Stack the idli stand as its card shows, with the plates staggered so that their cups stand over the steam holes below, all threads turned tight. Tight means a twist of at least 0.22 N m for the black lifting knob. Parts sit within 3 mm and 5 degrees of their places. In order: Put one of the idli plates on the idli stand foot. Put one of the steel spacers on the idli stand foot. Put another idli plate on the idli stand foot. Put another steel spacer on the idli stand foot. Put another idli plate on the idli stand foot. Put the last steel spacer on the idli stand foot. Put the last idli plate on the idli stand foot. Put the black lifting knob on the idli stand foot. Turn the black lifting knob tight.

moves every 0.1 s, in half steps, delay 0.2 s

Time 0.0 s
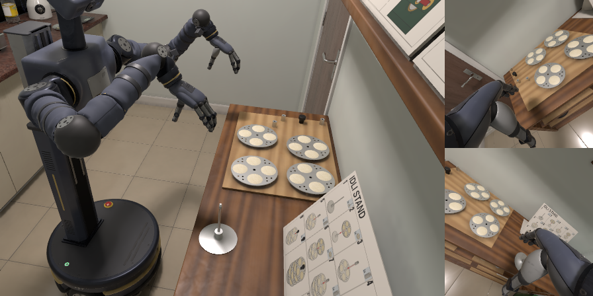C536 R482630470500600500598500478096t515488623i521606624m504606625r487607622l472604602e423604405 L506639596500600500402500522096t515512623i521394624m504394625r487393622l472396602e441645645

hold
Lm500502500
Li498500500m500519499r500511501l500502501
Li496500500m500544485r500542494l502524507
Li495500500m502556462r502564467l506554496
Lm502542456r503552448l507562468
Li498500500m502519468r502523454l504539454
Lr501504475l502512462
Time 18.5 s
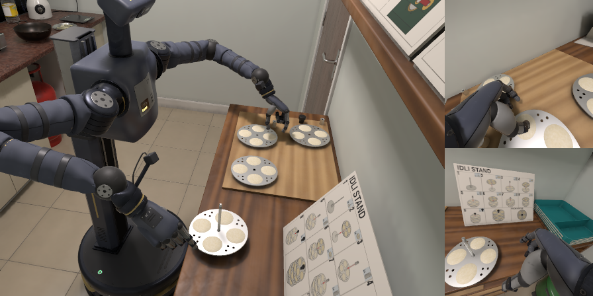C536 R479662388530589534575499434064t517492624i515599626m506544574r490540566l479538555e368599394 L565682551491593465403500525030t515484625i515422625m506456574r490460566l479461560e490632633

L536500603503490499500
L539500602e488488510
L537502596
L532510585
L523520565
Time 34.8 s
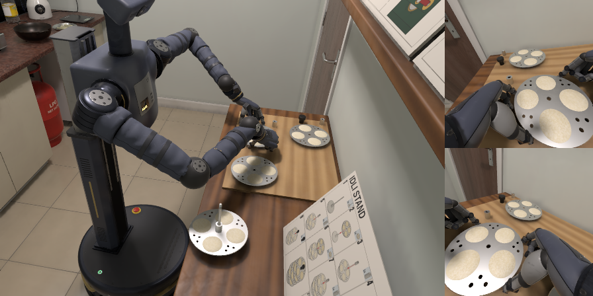C536 R550695535491589545597498522065t515491624i514599625m506544574r490540566l479538555e485657442 L542695572511589456403501478064t513507624i514400625m506456574r490460566l479463554e466625647

R496468507e506494501 L500468491t506499501
R496442503t506501501e509484496 L499446488
R494428495 L497428479i501502501
R490422471 L495422455498504499500t506499500
R485428445500502500500 L494428430498506499500
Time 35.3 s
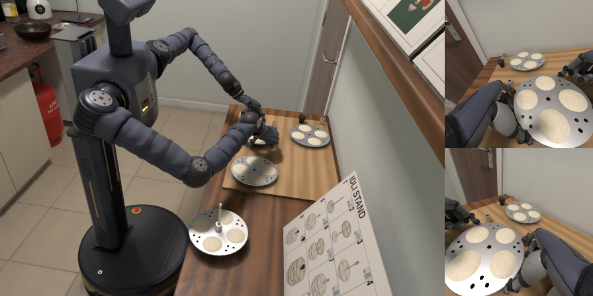C536 R551690535491589544598498522067t513490623i513600625m506544574r490540566l479538555e486656441 L542689571511589456403501477065t511508624i513399625m506456574r490460566l479463554e465624648

R477446420502508501500i502497501 L494446408500510500500t506499500i502503501e563510476
R471462405502514501500 L495462397500516500500e578510465
R467472401502518501500 L496470391500522500500
R464474402500522500500 L494474390497524501500
R461476403500522500500 L493474392497524501500
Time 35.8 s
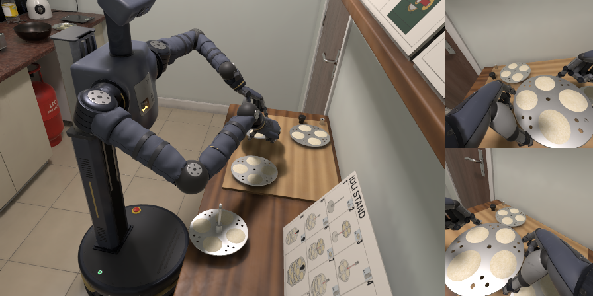C536 R547674518494589545599498516067t514490623i513600625m506544574r490540566l479538555e483649425 L541674554508589456401501484066t512509623i512400625m506456574r490460566l479463554e475625644

R459474404502522501500 L493474392498526499500
R457476403502524501500 L491474388498526499500
R457476403500524500500e436492435 L489474387500526500500e574498427
R456474404500524500500 L489474387500526500500e571494424
R455474406500524500500 L486472388498526499500e564494420
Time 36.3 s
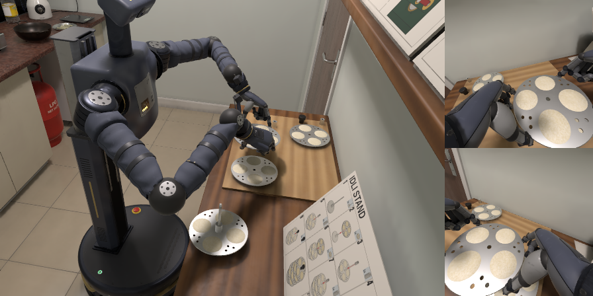C536 R538668491504589545600498494068t514489623i513600625m506544574r490540566l479538555e468647404 L539668527499589455400501505065t512509623i512400625m506456574r490460566l479463554e495628629

R452476407500524500500 L483474386498526499500e560496411
R452474407502524501500 L481474386498526499500e554494409
R450476408502524501500 L479474385497526501500e548494408
R450476408500524500500 L477476384497526501500e542492407
R449478410500524500500 L476478386498526499500e535490402
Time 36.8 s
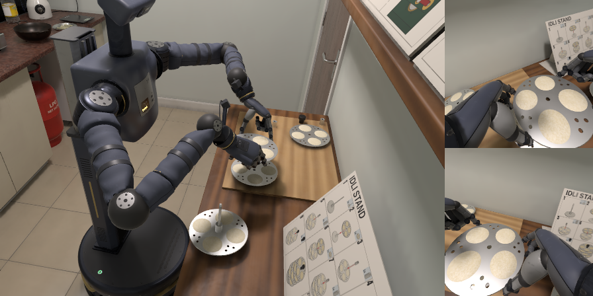C536 R526662464514589543596498472068t514489623i513600625m506544574r490540566l479538555e448642388 L536662499489589457404501528066t511508623i512399625m506456574r490460566l479463554e511627608

R448482412500524500500 L475480385498526499500e529490401
R445486413500524500500 L470484385499526502500e523492395
R445488413500524500500 L467486386500526500500e517490394
R447490413502522501500 L467488386498526499500e509496397
R447494413500522500500 L465492387497524501500e501500398
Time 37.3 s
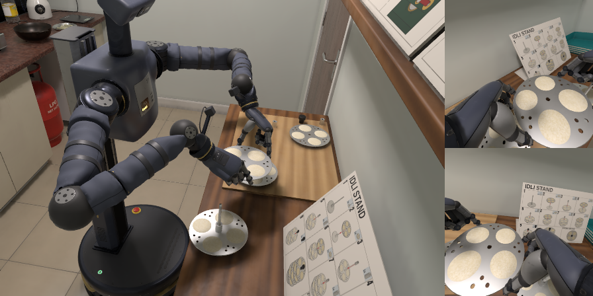C536 R513657439524589538587498451068t514489623i513600625m506544574r490540566l479538555e421631379 L531658471478589461413500549066t511508623i512399625m506456574r490460566l479463554e520624583

R447496413500518500500 L459494390497518501500e495496397
R449500414500512500500 L454500395498512499500e489498396
R457500421 L456500404498508499500e485500410
R464504433 L459506421e483502422
R478518458501500498500 L470518447e486508451
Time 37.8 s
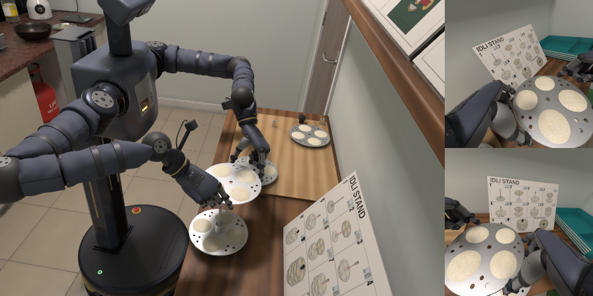C536 R499657415529589534577499436068t514489623i513600625m506544574r490540566l479538555e392613381 L522656443472589465423501564066t512509623i512399625m506456574r490460566l479463554e520623556

R491530482 L482532473e492518476
R499530497 L490530488e496520491
R502522505 L494522495e498512499
R501512507 L493510496
hold
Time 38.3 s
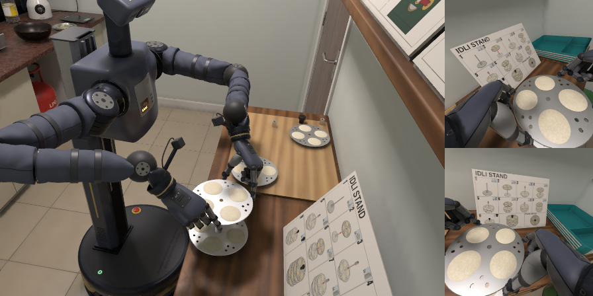C536 R494662403530589534577498436068t514489623i513600625m506544574r490540566l479538555e382606385 L517662432472589465424501565066t512509623i512399625m506456574r490460566l479463554e517626545

hold
hold
R502500505 L493500496
R502504505 L493504496
R501506507 L493506496
R501506507 L494506495
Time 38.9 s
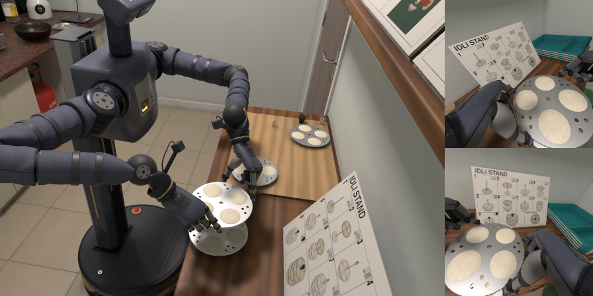C536 R493664403530589534577498436068t514489623i513600625m506544574r490540566l479538555e382606385 L517664432472589465424501565066t512509623i512399625m506456574r490460566l479463554e517627545

hold
hold
hold
R503516508 L492514498
R504536506 L492534498
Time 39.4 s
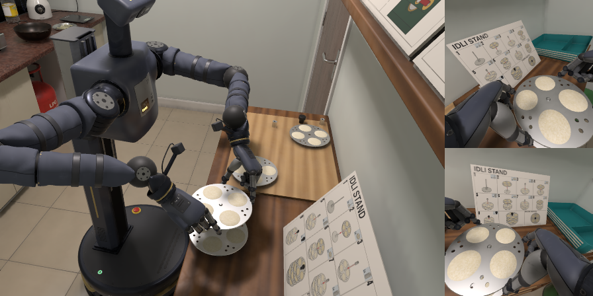C536 R493665403530589534576498436068t514489623i513600625m506544574r490540566l479538555e383607385 L517665431472589465424501565066t512509623i512400625m506456574r490460566l479463554e517628545

R504554506500496500500 L492554498499498502500
R504562504 L493562496
R504560504 L493562496
R503552508501498498500 L493554496498500499500e494526499
R503536508 L493536496
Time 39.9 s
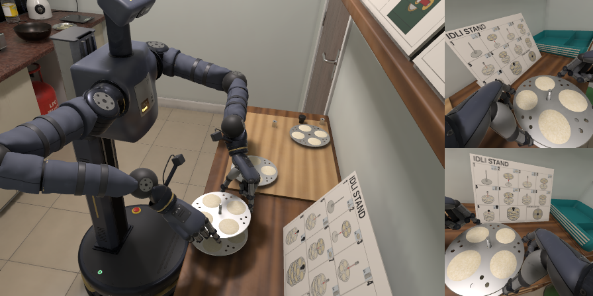C536 R493676403529590534577499437068t514489623i513600625m506544574r490540566l479538555e386609383 L517676432472589465423501564066t512509623i512399625m506456574r490460566l479463554e516634546

R502520505 L493520496
R500508504 L496508500
R497502501 L498500504
R493500496 L503498508
R489498490 L507498513
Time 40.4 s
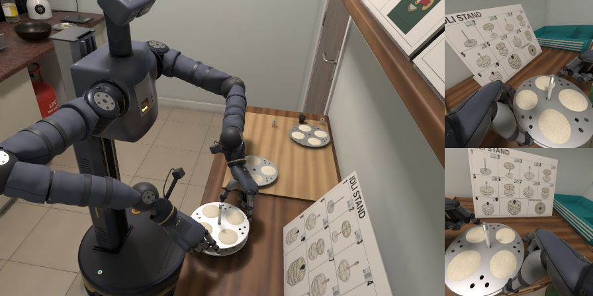C536 R493685403530589534578498437068t515489623i513600625m506544574r490540566l479538555e388611382 L517685432472589464423501564066t512509623i513399625m506456574r490460566l479463554e515638546

R486498484 L513498518
R487498482 L515498519
R490500488 L510500512
L504500504
hold
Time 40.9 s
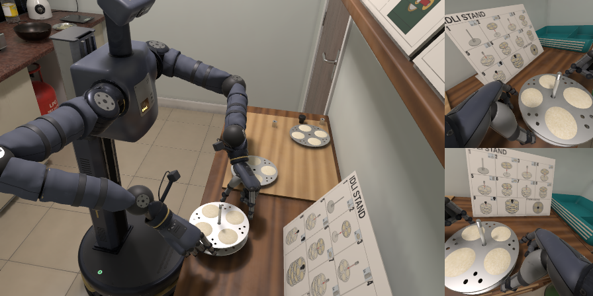C536 R491685400530589534578498437065t519491624i515598626m506544574r490540566l479538555e386609383 L519684435472589464423501564063t517507624i514402626m506456574r490460566l479463554e516638549

Lt498496501i501500500l500499502
R496494498 L504484504t498487501i501508500l500498505
R489486490 L513462513t498485501i501511500
R480470486500504500500 L517452529t499488500i500510500
R471454486499510502500 L519460543t500490500i500510500
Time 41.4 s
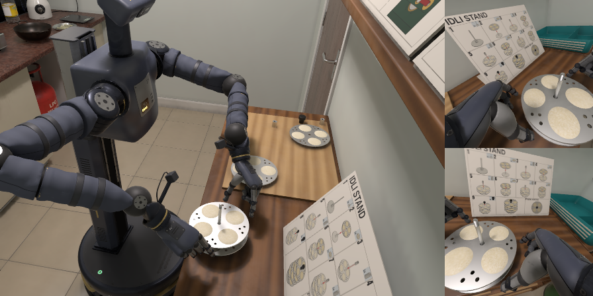C536 R490684399530589534578498437065t519491624i515598626m506544574r490540566l479538555e385608383 L520682436472589464423502564053t515500625i515407626m506456574r490460566l479461557e516638550

R466440488498516504500 L521476562500498500500t500500499i499500500
R462434486498518504500 L526492582502494501500t501490499i501510499m500500499r500500499l500500499e511488577
R467438486498516504500 L531502596503490499500t500498500i500502500m501500500r499500500l500500501e507494590
R472448488498512504500 L533504601503488499500t500496500i500503499m501500500e501496592
R479462492499506502500 L533506601504488500500t500492499i500509499m500500499l500500501e496496589
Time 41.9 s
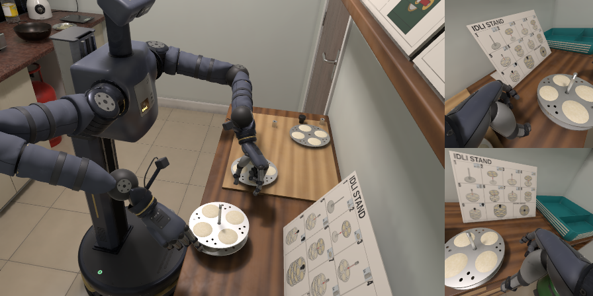C536 R481670395532590530570499429065t519491624i515598626m506544574r490540566l479538555e376597390 L527675452473589464421501561034t516487624i515419626m506456574r490460566l479461559e520633563

R486474493500502500500 L533506601504488500500t501478496i502523496m500500497r500500497l500500497e490494591
R491484496 L531506600503488499500t500495500i500506500m499500500r501500500l500500499e485494589
R496494498 L531506600503488499500t499507501i499493501l500500501
L532504598504486500500t499513502m500500502l500500502
L533504599504486500500
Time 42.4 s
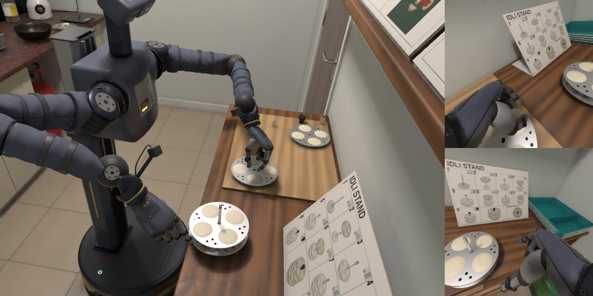C536 R477662393532591528567499426065t519491624i515598626m506544574r490540566l479538555e371589397 L535677479479590463414501551014t516474623i516433624m506456573r490460565l478461558e518632588

L533506601504488500500e467488580
L531506600503488499500i500499500e464484578
L531504600503486499500
L533504601504486500500
L533504599504488500500
